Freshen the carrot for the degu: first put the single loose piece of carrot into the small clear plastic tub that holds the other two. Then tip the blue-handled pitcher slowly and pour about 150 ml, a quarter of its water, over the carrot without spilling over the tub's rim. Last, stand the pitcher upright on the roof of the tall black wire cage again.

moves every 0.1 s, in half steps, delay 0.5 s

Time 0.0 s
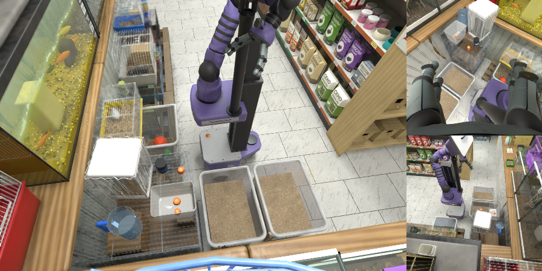C556 R528637426441568456433490574126t518426647i518574647m482574647r482426647e533624525

hold
R512502500500496498500t500506500i500494500m500494500r500506500
R533506500499490496500t500512500i500489500m500489500r500511500
R558512504501480494500t500511500i500489500m500489500r500511500
R577516509501472492500t500509499i500490499m500490499r500510499e486500515
R583516522500468490500t500506500i500489500m500489500r500511500e478500524
R586514535498464490500t500505500i500489500m500489500r500511500e473504533
R581510554499462492500t500505500i500488500m500488500r500512500e466508547
R572504572499462494500t500507500i500489500m500489500r500511500e459512554
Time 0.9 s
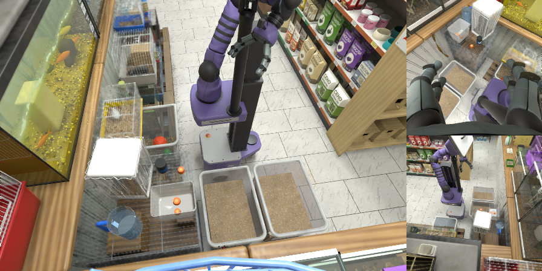C556 R535638426447569451427492568110t518437647i518563647m482563647r482437647e533624526

R556500587497464494500t500508500i500489500m500489500r500511500e452516561
R542496600495466497500t500508500i500489500m500489500r500511500e447522565
R527490607496470499500t500509500i500495500m500495500r500505500e442526563
R516488609496472501500t500509500i500495500m500495500r500505500e441526557
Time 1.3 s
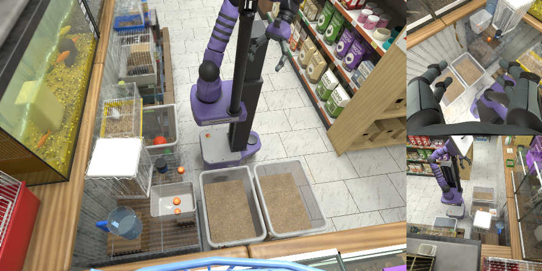C556 R554641434466572439411497546090t518444647i518550647m482550647r482450647e527625533

R501486608496472501500t500509500i500498500m500498500e433528555
R483484607496474501500t500500499i500495500m500495500r500505500e424530550
R456484595496478501500t500504499i500490498m500490498r500510498e414530542
R431484580498480502500t500502500i500498500m500498500r500502500
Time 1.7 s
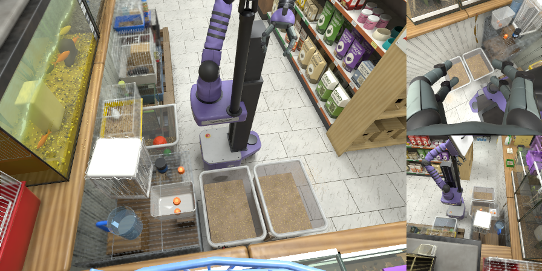C556 R565640455485570430402501522068t518454647i518538647m482538647r482462647e516630547

R411482557500486502500t500508500i500494499m500494499r500506499
R399484535500492500500t500501501i500505501m500505501r500495501e414530518
R393486515500496500500e416528509
R389486504t500498500e428528505
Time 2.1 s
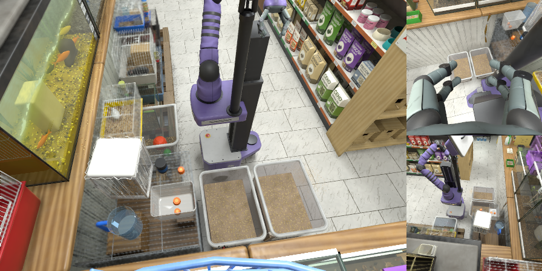C556 R561637478499567426400501502057t518460646i518533646m482533646r482467646e499637558

R390488499500500502500r500497500e433528502
R389490496e437528499
R390492485498500502500e438530495
R392496475498500500500e438530493
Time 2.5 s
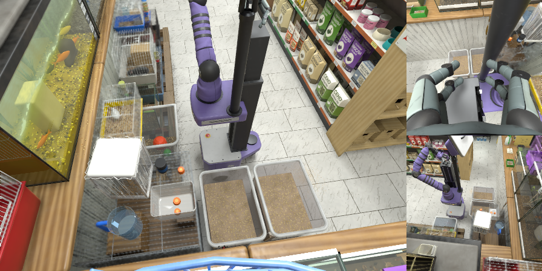C556 R543634486505567426400501494051t518465647i518532646m482532646r482468646e483642562

R401502457496498499500e439528489
R413508436492496499500e442526484
R434518418490496500500e450522481
R457524406487496498500e456516480
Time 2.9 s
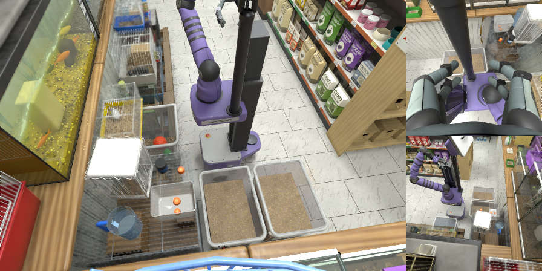C556 R516632485506567426400500492055t518464646i518535647m482535647r482464647e464650562

R480528398486496499500e466506478
R499532394486494499500e475496476
R514534396486494499500e483486475
R522534396486494499500e491478475
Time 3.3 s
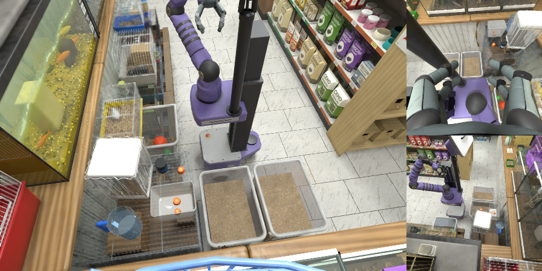C556 R496634472510563423401501489055t518464646i518535647m482535647r482464647e450656558

R528536395485494497500e499470474
R528534397485494497500e507464470
R526534398485494497500e514456467
R526534396485494497500e526448465
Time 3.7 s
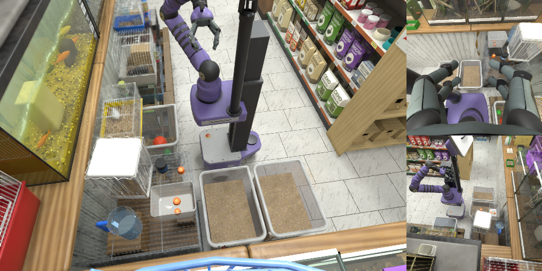C556 R494640452514556419401502485055t518464646i518535647m482535647r482464647e445656554

R526536398485494497500e540438462
R524538396487496496500e559428457
R518542397489500498500e585418452
R512548398489504498500e618410446
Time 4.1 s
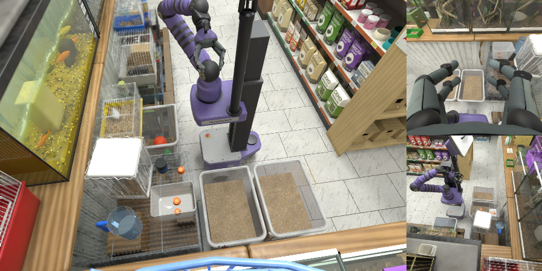C556 R500647429519548414402502480055t518464646i518535647m482535647r482464647e444650547

R504550408493506497500e650412440
R497554415497508496500e659424427
R485556417499514496500e640442408
R476568423503520495500e607460393
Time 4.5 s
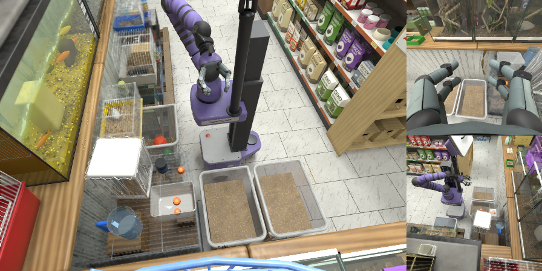C556 R505657403523539411403502476055t518464646i518535647m482535647r482464647e457632535

R461570430506528497500e576476393
R451572442510532498500
R449568456512532498500
R450560470514530498500
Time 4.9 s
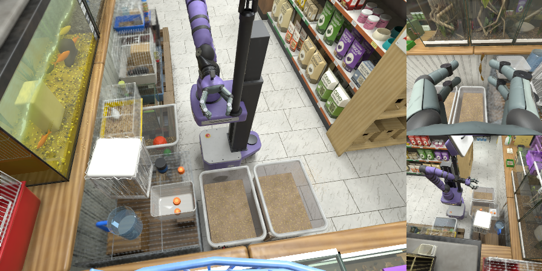C556 R505667386519536409402503481055t518464646i518535647m482535647r482464647e481618524

R452552480514530498500
R453548486514530498500
R452546490514528498500
R448548493516530497500
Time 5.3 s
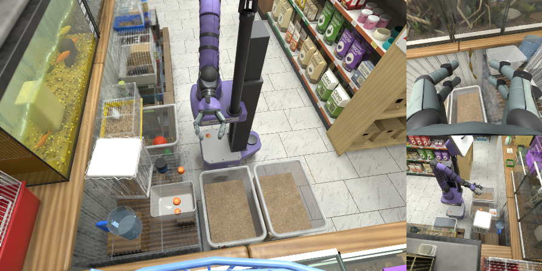C556 R495684371498543410400506505055t518464646i518535647m482535647r482464647e500612497

R442550496518532497500
R443552502518532499500
R446546506518530499500
R456536504516524497500
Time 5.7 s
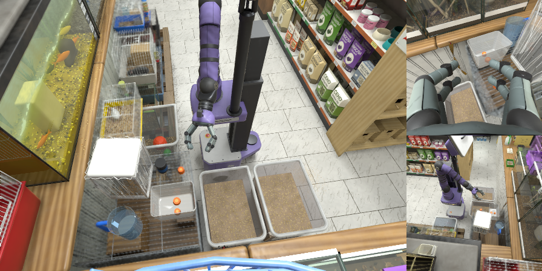C556 R485694367482551416403506525055t518464646i518535647m482535647r482464647e499612488

R468526504510518498500
R478516504506514499500
R490508502
R496504501502502500500
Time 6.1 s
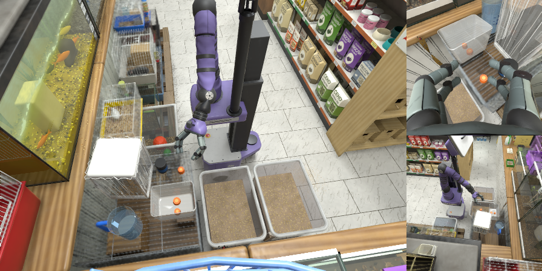C556 R471707368463563431413502549055t518464646i518535647m482535647r482464647e492614474

R498500500
hold
hold
R499510494
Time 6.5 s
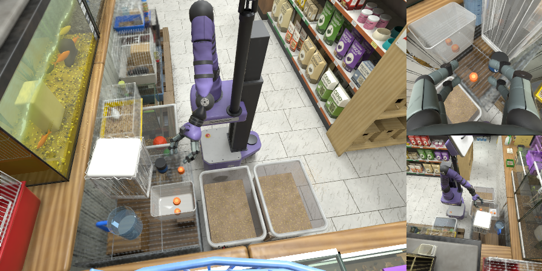C556 R466711368457567439418501558055t518464646i518535647m482535647r482464647e490615470

R496524489
R495540483
R494548479
R494550481
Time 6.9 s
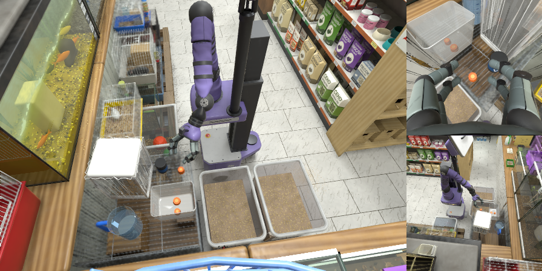C556 R465711368457567440419500558055t518464646i518535647m482535647r482464647e490615470

R495546485
R498536490
R499532494
R500528498e498512476
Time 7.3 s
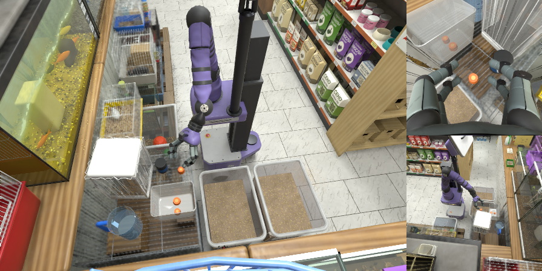C556 R464719365457567440419500558055t518464646i518535647m482535647r482464647e486619461

R500526500
R500516500
R498508500
hold
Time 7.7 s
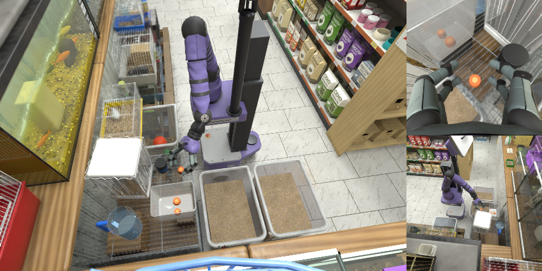C556 R463728362457567440419500558055t518464646i518535647m482535647r482464647e483623453

hold
R500500500
hold
hold
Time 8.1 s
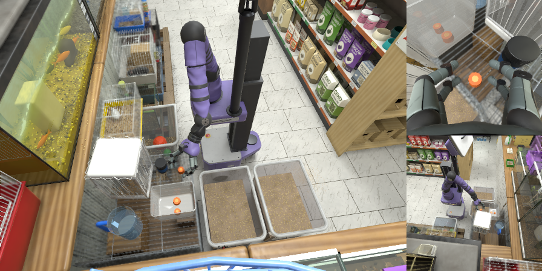C556 R463732362457567440419500558055t518464646i518535647m482535647r482464647e483624451

hold
Rt500505500i500494500m500494500r500506500
Rt500511500i500489500m500489500r500511500
Rt500512500i500488500m500488500r500512500
Rt500512500i500487500m500487500r500512500
Rt500506500i500495500m500495500r500506500
Rt500504499i500493498m500493498r500507498
Rt500508498i500488496m500487496r500513496
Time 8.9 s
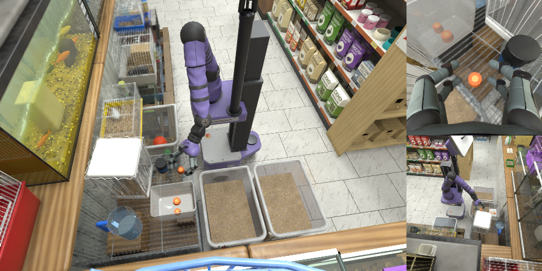C556 R463732362457567440419500558046t518469647i518531647m482531647r482468647e482624450

Rt500511496i500483494m500482493r500517494
Ri500487495m500483494
Rt500504498i500493497
Ri500498499
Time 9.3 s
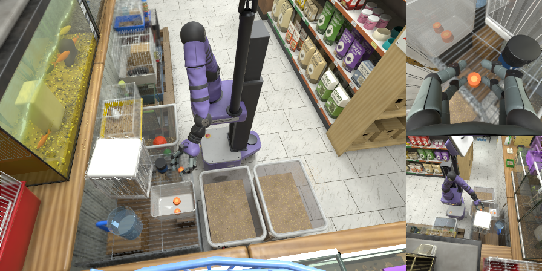C556 R463732362457567440419500558025t518479646i518521647m482521647r482478647e482624450

hold
hold
hold
hold
